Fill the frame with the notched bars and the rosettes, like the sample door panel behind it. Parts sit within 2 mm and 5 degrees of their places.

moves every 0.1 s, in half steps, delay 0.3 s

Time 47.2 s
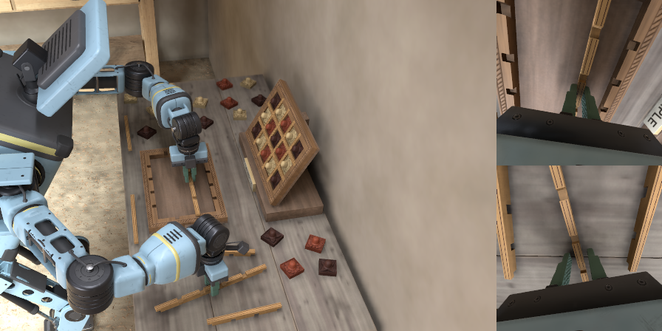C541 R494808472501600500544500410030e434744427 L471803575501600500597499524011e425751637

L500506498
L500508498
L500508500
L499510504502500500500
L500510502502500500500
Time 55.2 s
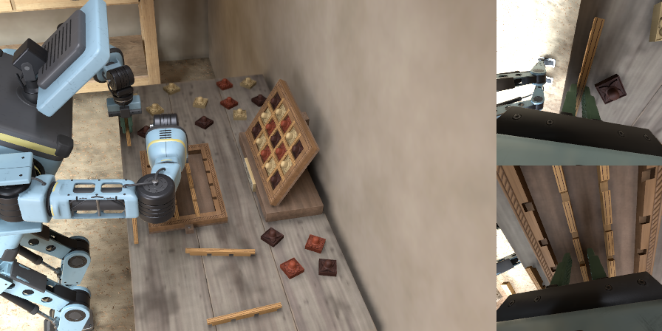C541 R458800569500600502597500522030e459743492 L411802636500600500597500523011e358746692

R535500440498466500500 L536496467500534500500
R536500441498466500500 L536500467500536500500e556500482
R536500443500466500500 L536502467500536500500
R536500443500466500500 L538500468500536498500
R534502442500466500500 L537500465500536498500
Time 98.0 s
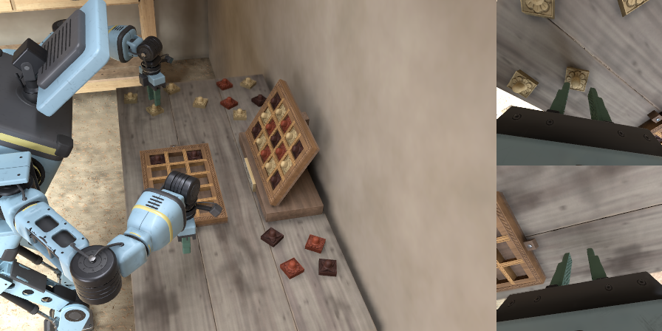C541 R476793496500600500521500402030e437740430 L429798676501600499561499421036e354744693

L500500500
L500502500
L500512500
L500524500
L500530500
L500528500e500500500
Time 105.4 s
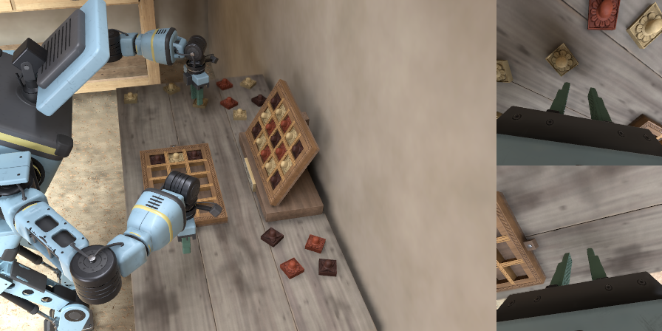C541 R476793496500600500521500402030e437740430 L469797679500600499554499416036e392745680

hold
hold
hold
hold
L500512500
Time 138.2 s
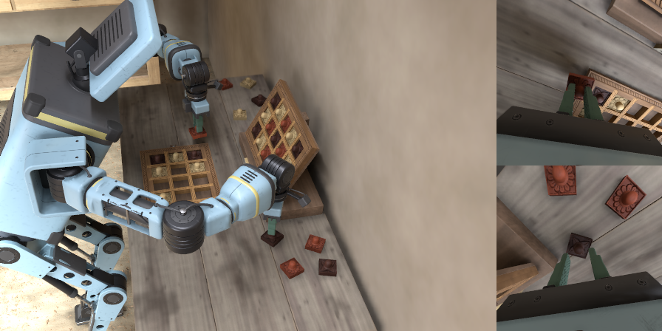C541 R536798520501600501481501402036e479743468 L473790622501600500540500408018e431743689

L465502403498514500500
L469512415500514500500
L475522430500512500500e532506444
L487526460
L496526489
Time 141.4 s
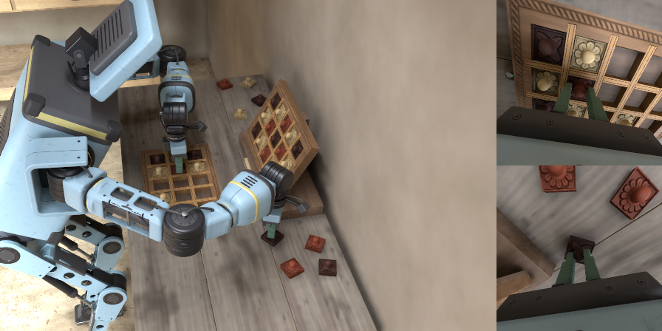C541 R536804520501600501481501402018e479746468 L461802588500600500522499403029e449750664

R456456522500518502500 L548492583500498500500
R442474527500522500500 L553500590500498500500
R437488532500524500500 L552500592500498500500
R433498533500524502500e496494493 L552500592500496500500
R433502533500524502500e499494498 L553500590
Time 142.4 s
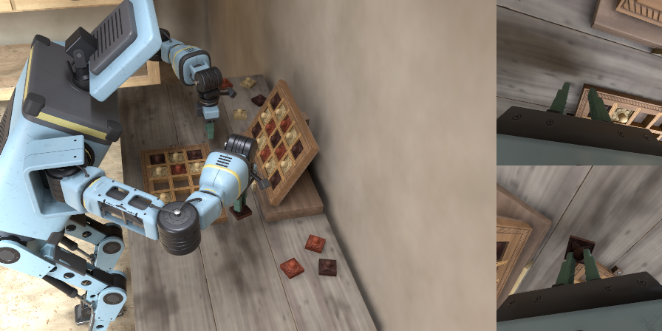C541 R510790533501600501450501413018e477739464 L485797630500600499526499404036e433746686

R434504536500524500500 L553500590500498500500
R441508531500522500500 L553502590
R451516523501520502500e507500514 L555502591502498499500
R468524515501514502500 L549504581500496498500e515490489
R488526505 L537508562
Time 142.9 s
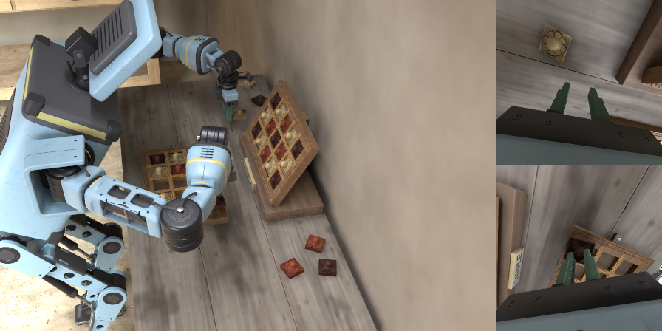C541 R492791543501600501431501427018e478740467 L499797655500600499529499404036e430745689

R498522501500500500500 L523508540
L510506517502500500500
hold
hold
hold
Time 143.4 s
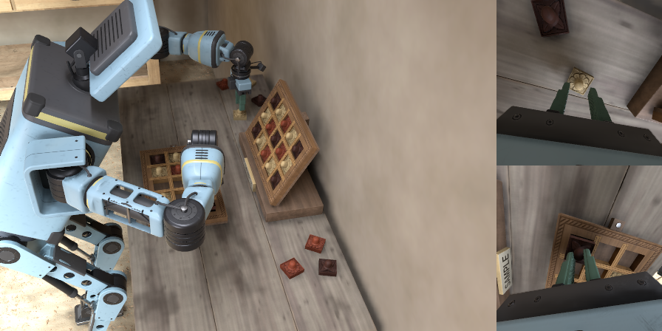C541 R486797546500600501426500433018e479742469 L509799673500600499531499405036e433744687

hold
R500504500 L500514500
R500508500 L498526500500498498500
R500512500 L498530500
R500512500 L500526500
R500516500 L500518498
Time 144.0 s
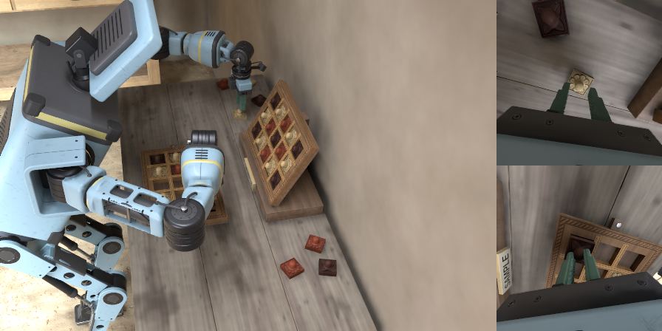C541 R486797546500600501426501433018e479742469 L509800673500600499531499405036e433745687

R500520500
R500520500
R500516500
R500510500
hold
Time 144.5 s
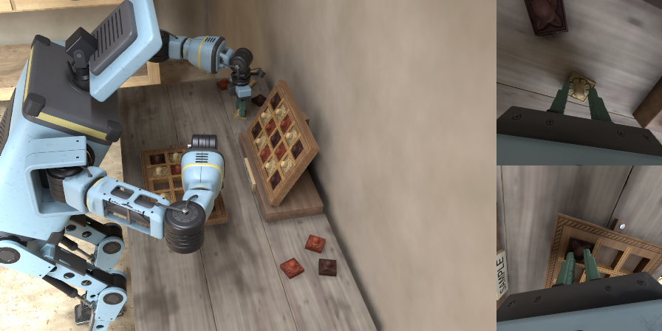C541 R486801546500600501426501433018e479744469 L509805672501600500531499405036e433748687

hold
R500500500500500500511 L500500502500500500464
hold
L500500500
hold
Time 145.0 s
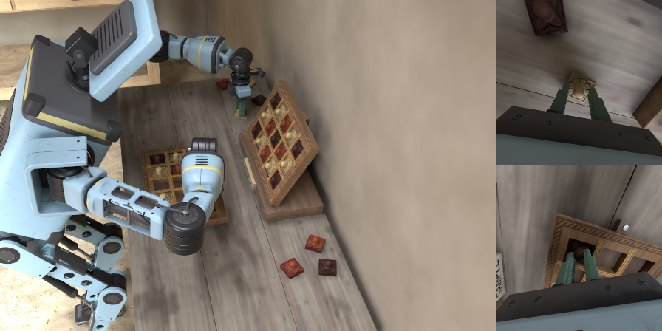C541 R486803546500600501426501433018e479745469 L509805672501600500531499405036e433747687

R500498500 L500496500
R500484500 L500476500
R503470497500500500507 L499452496
R523470479500496500500 L491436477500498500500
R547478460500492500500 L480432454
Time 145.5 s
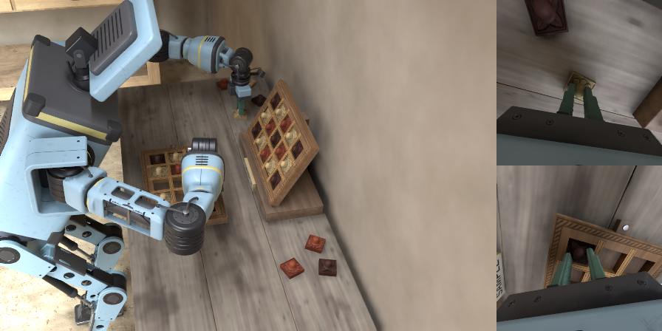C541 R486803546500600501426501433029e479745469 L508805673501600500531499405017e433747687

R565486443500490500500 L469454431500496500500
R575496435500488500500 L462484415500496502500
R579500434500486500500 L460500408500496502500
R579500434500486500500e484494474 L460500406500496502500
R577500434498488500500e488492481 L460500406498496501500
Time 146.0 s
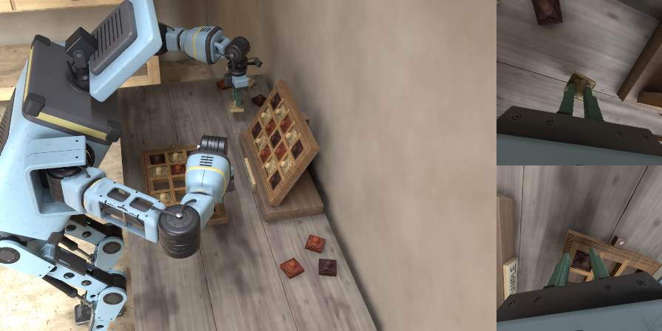C541 R495797538500600501429501429036e476742463 L504790663502600500533499406017e431741688

R577500434499488498500e489496485 L460500406498496500500
R579500434500488498500 L463500405500496500500
R580500432500488500500 L465500403500496502500
R578504432498486500500 L468502402500496502500
R579502434499486498500 L473500403498496500500
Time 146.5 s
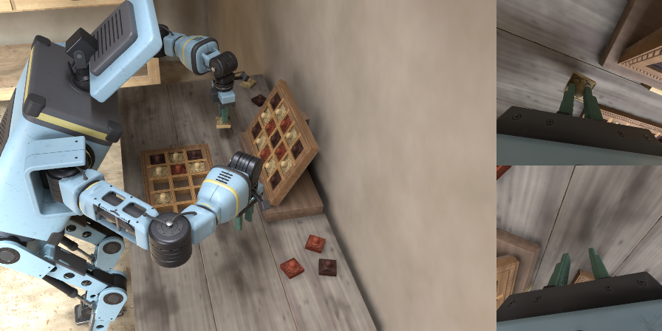C541 R517797519500600501439501421036e472742457 L494790638501600500537499407017e434742686

R579502436500488498500 L478500402498494500500
R576502438500488498500 L482500401e540494442
R561506449498488500500 L487500400500496500500
R546510463498492500500 L489498399500496500500
R525508481500496498500 L493498400500496500500
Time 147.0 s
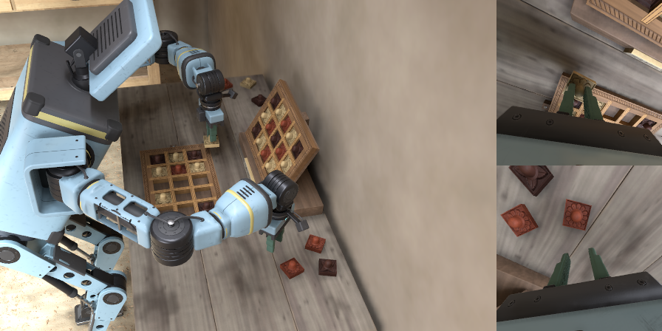C541 R538797500500600501448501414036e474742459 L486790610501600499541499409017e443743674

L497500399500496500500
L499502399498496500500
L499502401498496500500
L498512413498496500500
L498522430
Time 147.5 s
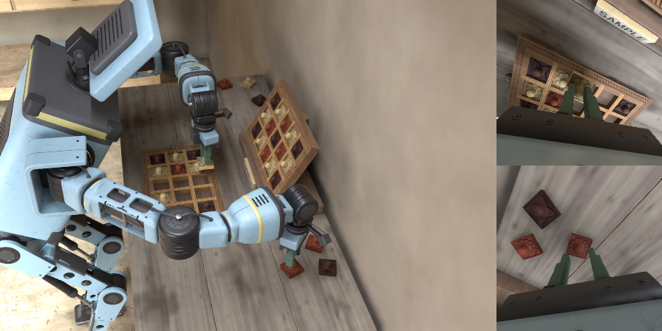C541 R548799491500600501454501411036e476743464 L483790582500600500545500410017e454742653

L499526461500498500500
L500526490
L501516502
hold
hold
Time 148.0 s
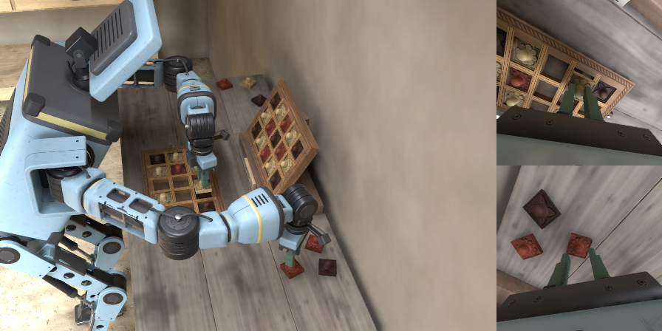C541 R548799491501600501454501411036e476743464 L483794561500600499547500412017e458744634

hold
R500512502 L500506500
R500526502 L500512498
R500532502500502500500 L500514498
R500528502 L500512500
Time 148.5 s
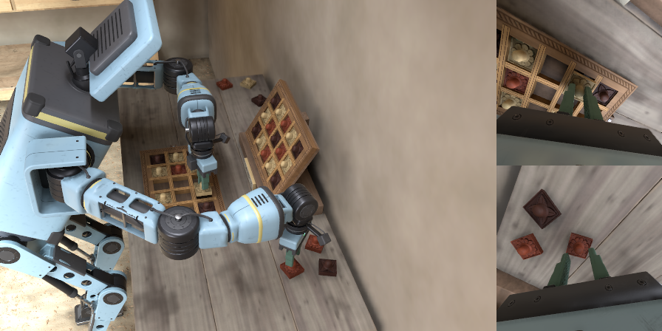C541 R548799491501600501454501411036e476743464 L483796562500600499547499412017e458745634

R500516502 L500516500
L500518500
L500518500
L500518500
hold
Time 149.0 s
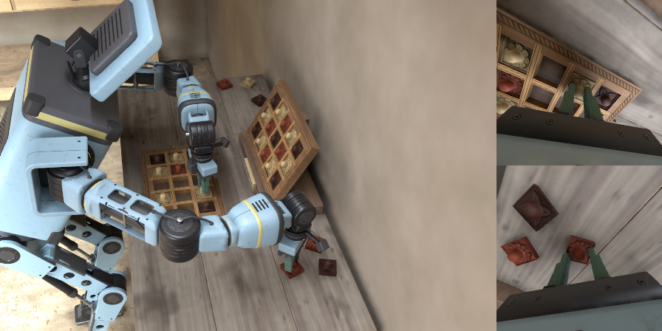C541 R548805492501600501453501412036e476746464 L483801561500600499548500412017e458747634

L500504500
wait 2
R500502498500500500464 L500502500500502500511
hold
R500500500
hold
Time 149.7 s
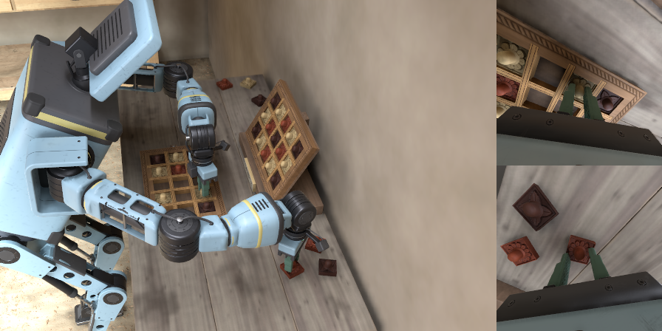C541 R548805492501600501453501412036e476746464 L483803561500600499548500412017e457749634

hold
hold
R500492500 L500492500
R500476500 L500474500
R497456503 L500466516500498498508
R490438508e499466494 L497470547
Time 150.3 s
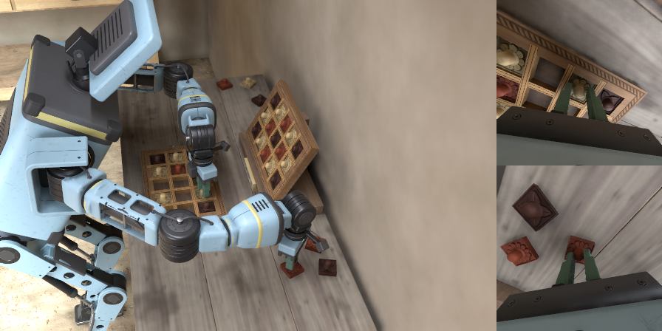C541 R548805492501600501453501412018e476746464 L483803561500600499547500412028e457749634

R475440519498504501500 L498480578501496496500
R457458533498506501500 L498490594503496497500
R444480544500506500500 L497498600503496497500
R440492547502508500500 L497500602503496497500
R437498549502508500500 L497500602503496497500
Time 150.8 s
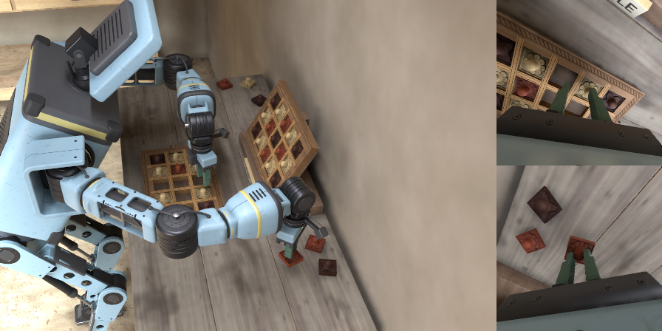C541 R546793494501600501452501412018e476740462 L483797571502600500548499412036e456745643

R437500549500508502500 L497500602503498497500
R437500549500508502500 L498500602503496495500
R437500551500508500500 L498500602503496495500e449492578
R437500549500508500500 L498500602503496497500e446490572
R439500549501506502500 L500500603505496497500e446492565
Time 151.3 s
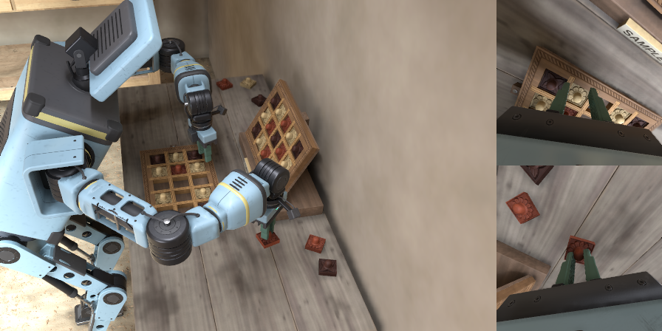C541 R529790507501600500446501416018e472739456 L482796599506600502551499414036e447744668

R439502549501506502500 L507502602505496497500
R439500549500508500500 L513500600503496497500
R439498549500508500500 L524498600503496495500
R437500549500508500500e512494519 L530500598503496495500
R437502549500508500500e513492522 L539502596503496497500
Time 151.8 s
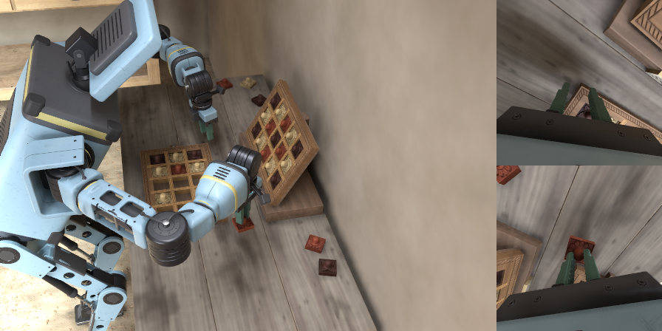C541 R512790521500600501440501420018e472740456 L482796628510599506554499416036e432743687

R439500549502506500500 L546502591503498497500
R439500549501506502500 L553500589505498495500
R437500549500508502500 L560498584505496495500
R437500549500508500500 L566498579503496495500
R439500549500508500500 L568500576503496495500
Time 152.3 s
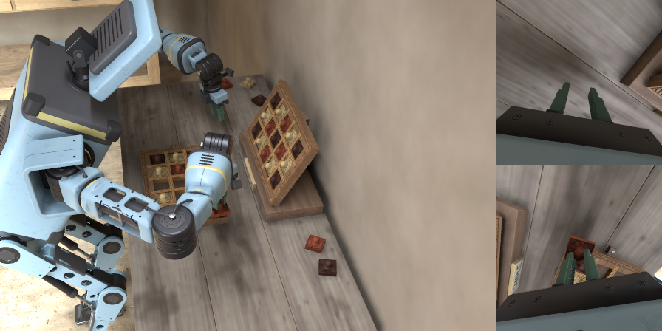C541 R495790535501600501434501425018e475739461 L491796655514599508557499418036e422743696

R439500549502508500500 L571500574503496495500
R437502549502506500500e520492554 L573500575505496495500
R444508544500506502500 L573500573505496495500
R457516535500506502500 L571500572503496495500
R470524524 L565504565503496495500
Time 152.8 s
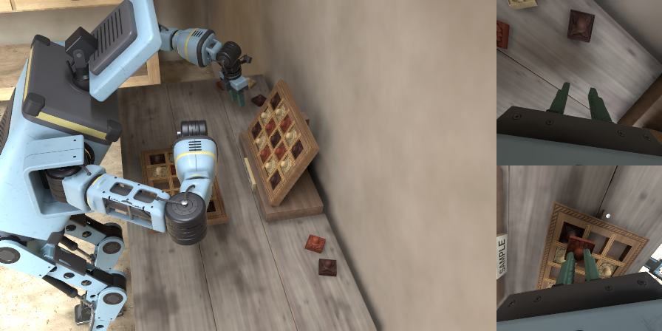C541 R478790549501600501429501430018e481739472 L509796677517598512560499420036e426743693

R487526511502502500500 L550508549503498495500
R498522501 L534508531
R500512498 L516504512
L504502501502500499500
hold
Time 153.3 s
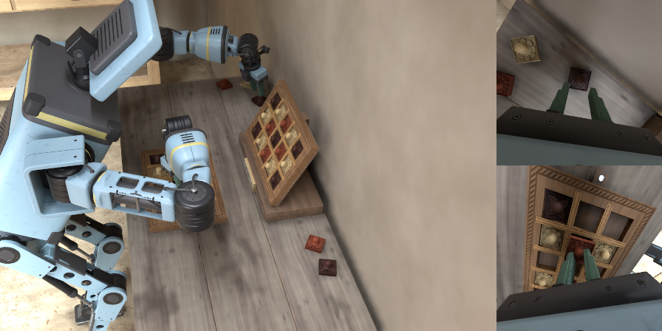C541 R467795558500600501426500433018e484741483 L526798696520597515562499422036e438744682

hold
R500504502 L502512499500498500500
R500510502 L502526500
R500512502 L500532500
R500512500 L500528500
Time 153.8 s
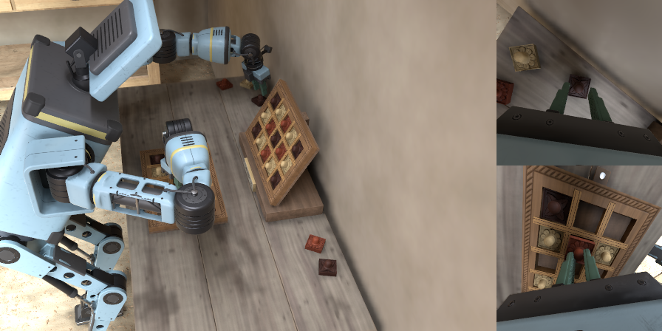C541 R467797557500600501426501433018e484742482 L527798697521596516562499422036e439744680

R500514500
R500518500 L500504500
R500520500 L500500500
R500518500
R500510500
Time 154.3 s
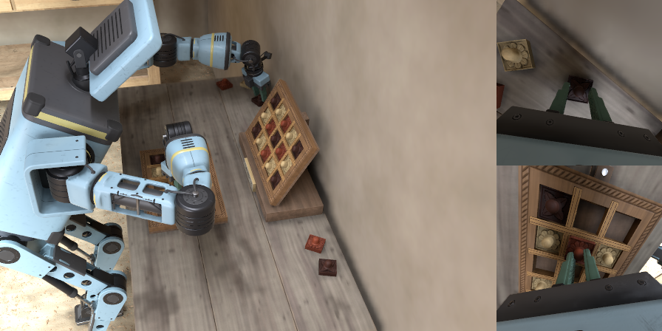C541 R467800558500600501426500433018e484744482 L528805697521596517563500422036e440747679

hold
hold
R500502500500500500511 L500500500500498500464
hold
hold
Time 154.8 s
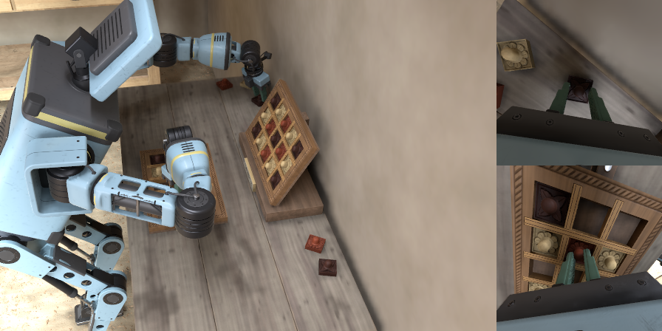C541 R467803558500600501426501433018e484746483 L528805697521596517563499422036e440747679

hold
hold
hold
R500490500 L500486500
R500476500 L500464500
R515468489499500498507 L493442488500502500500
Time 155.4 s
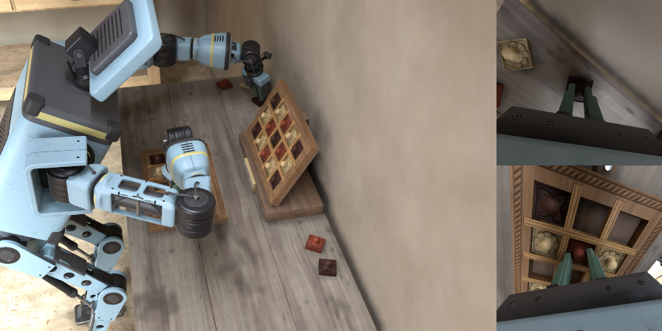C541 R467804558500600501426501433029e484746483 L528805697521596517564499423018e440747679

R541472473497498497500 L479430468500504500500
R565480458495496497500 L463442448500506500500
R580492449495494495500e483484451 L449472428500508502500
R587498444495494495500 L444494417500510502500e463490536
R591500445495496495500 L441502412498510501500
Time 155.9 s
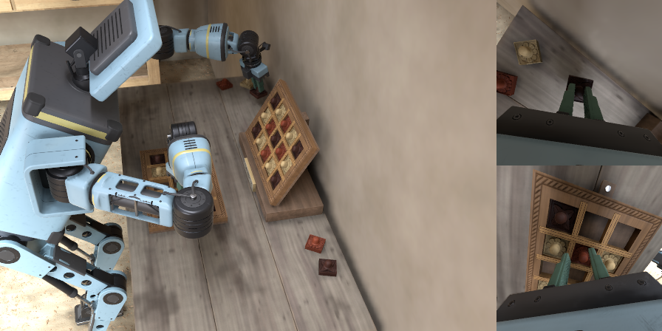C541 R474797554501600499426501432036e483742479 L525792693522596517562499422018e437742683

R592500448495496495500 L439502412498510501500
R594500450493494494500 L440502414498510501500
R595500455494494492500 L442502414498510501500
R598500459496496493500 L441502412500510502500
R600500460495496495500 L441502412500510502500
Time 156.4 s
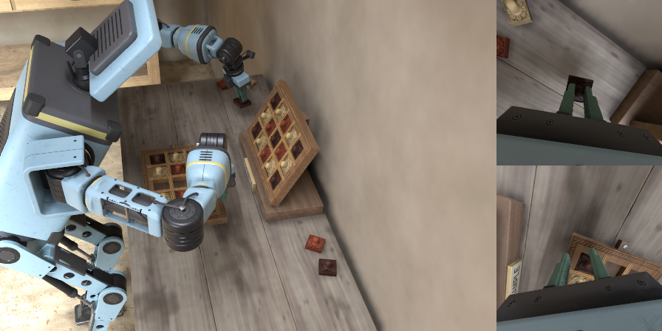C541 R498797539506600495430501429036e478740467 L509789670523596515555500416018e427739692

R599500464494494492500e505492512 L443502411500508502500
R600500468494494492500e509492521 L445502409498508501500
R601498470496494493500e512496526 L447502410498510500500
R601500470496494493500e515500532 L452502408500510500500e528496478
R603500473496494493500e517502541 L454500407500510502500
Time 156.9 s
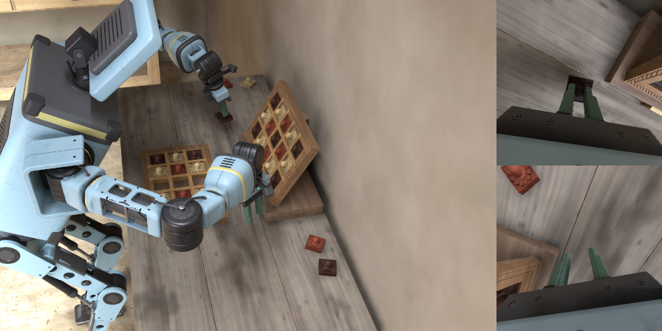C541 R525797527512599490434500425036e478739467 L494789646524596513547500412018e425740693

R603500473496496493500e521502552 L457498406500510502500
R603504473496496493500e517502557 L458502406500510500500
R591506478496494493500e516506561 L461500404500510500500
R572510484497496493500 L463500403500510502500
R545510492499498496500 L466500401498510500500
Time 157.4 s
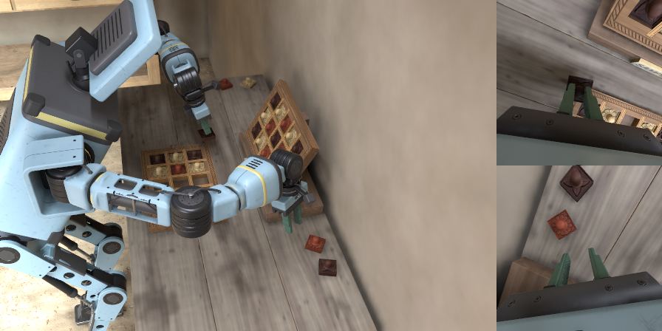C541 R553797518517598486437500422036e483739477 L481790620525596510538500408018e434739686

R519506498 L468500402498510500500
L468500402500510500500
L468500402500510500500
L470506411500508500500
L475516422500508500500
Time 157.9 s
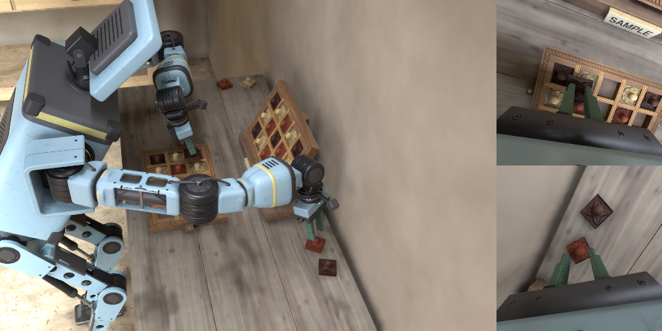C541 R567799514521597485439501421036e486741490 L471790593526596507530499404018e448739667

L482524446498506500500
L491528477
L499524498
hold
L500502500
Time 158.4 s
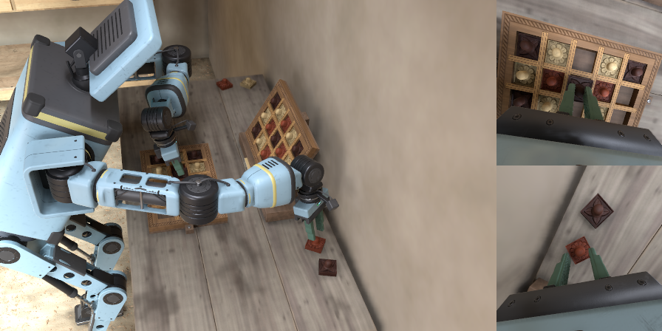C541 R567799514521597485439501421036e486741490 L464794573526596506523499403018e456741647

hold
hold
R502514500 L500504500
R501528502499498498500 L500510500
R500536502 L502512500
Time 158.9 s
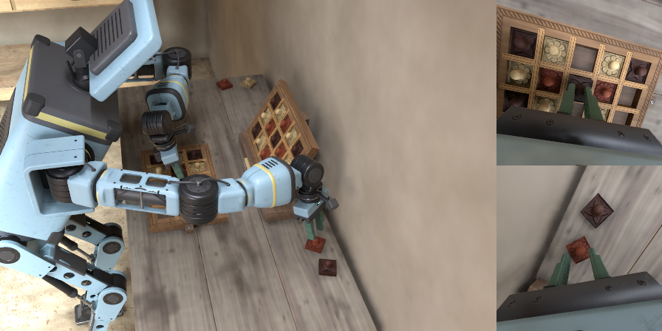C541 R567799514521597485439501421036e486741490 L464796573526596505523499403018e456742646

R500530500 L502512500
R500520500 L500516500
L498518500
L500518500
L500518500
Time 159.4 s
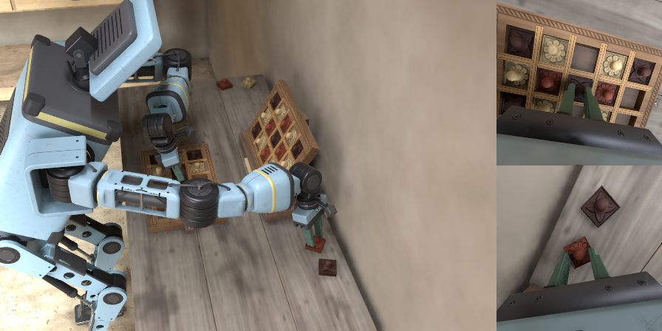C541 R567806515522596485440501420036e486744490 L465799573526596505523499403018e456744646

hold
hold
hold
R500500500500500500464 L500500500500500500511
hold
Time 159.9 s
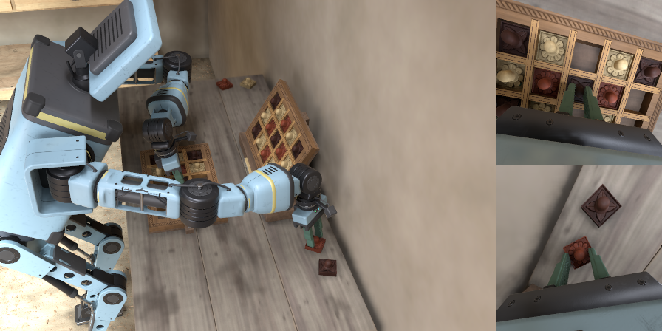C541 R567806515522596485440501420036e486745490 L464803573526596505523499403018e456746646

hold
hold
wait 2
R500490500 L500492500
R500470500 L500474500
R492448498 L502466517500498502507
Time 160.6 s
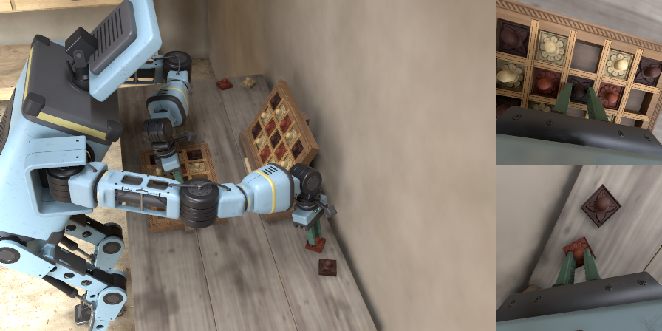C541 R567806515522596485440501420017e486745490 L464803573526596505523499403029e456746646

R480430499500498500500 L509472549500494502500
R461436499500494500500 L513482575499490504500
R436460499500490502500 L516492590499490506500
R419484495500488502500 L518498597499490506500
R411496495500488502500 L519500601499488506500
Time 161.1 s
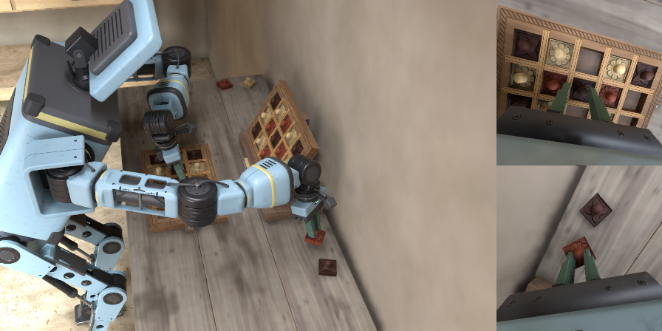C541 R565796515523596485441501420017e485740486 L465797578525597506525499403036e454743651

R408502497501488502500 L517502603499488506500e444494588
R408502499501486502500 L517502603499488504500
R409502501500486502500 L519500601499488504500
R410502508500488502500 L519500601499488506500
R411502518500488502500e479492468 L519502603499488506500
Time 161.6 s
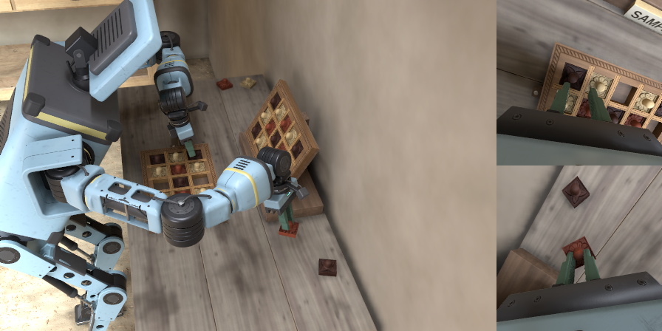C541 R544790514524596487450501414017e478736466 L470796605520598506535499406036e442742676

R415502529500488502500 L519502603499488504500
R419502540500488502500 L519500603499488504500
R425502550501486502500 L519500601499488506500
R431502558502486500500 L521500602499488506500
R437502565500488500500 L521500602497488503500e455492526
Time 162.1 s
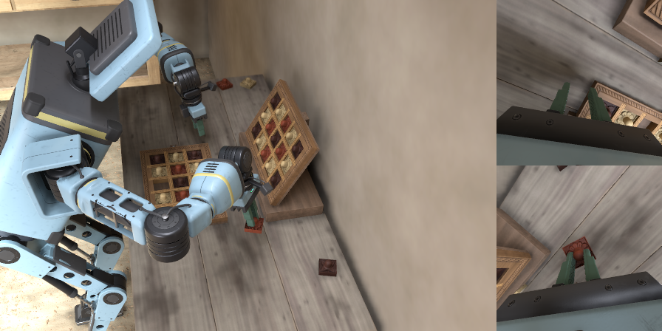C541 R519790518525596490461501408017e471735455 L475796633515599507546499411036e425742694

R444502571500488502500 L519500601497488503500
R451500577500488502500e533492559 L519500603499488504500
R455500578500486500500e533492569 L519500603499488504500
R456500580500486500500e531492569 L519500601497488503500
R456500580502488500500 L519500601497488503500
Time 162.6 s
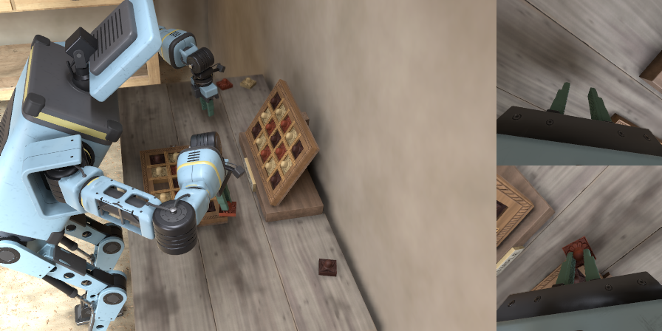C541 R501790535526596494472501404017e476736463 L480796662510599505556499417036e412741702

R458500581502488500500 L521500602499488504500
R459502579500486502500 L519502603499488504500
R459502579500486500500 L519500601497488503500
R460506575500488500500e512498581 L519500601497488503500
R467516562500490500500 L521502602497488503500e533496483
